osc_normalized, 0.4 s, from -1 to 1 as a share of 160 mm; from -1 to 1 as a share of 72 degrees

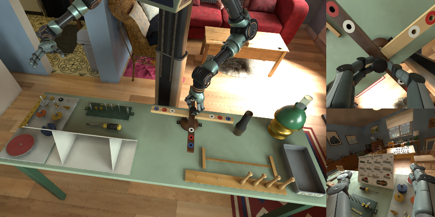R 487 -375 318, 60 79 -7, 78 -61 -17, 126, tips 0 -75 146, 12 74 147, -12 74 147. L 198 332 139, 0 -1 -100, -32 -95 1, 26, tips 0 21 145, 12 -22 146, -12 -22 146. Base. Camera 858 525 916, -56 -32 -76, -55 84 5

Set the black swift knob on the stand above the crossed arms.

[0.000, 0.000, 0.000, 0.000, 0.000, 0.000, -1.00, 0.000, 0.000, 0.000, 0.000, 0.000, 0.000, 0.000, 0.000, 0.000, 0.001, 0.001, -0.034, 0.000, 0.000, 0.000, 0.82, 0.000, 0.000, 0.000, 0.000, 0.000, 0.000, 0.000, 0.000, 0.000, 0.000, 0.000, 0.000]
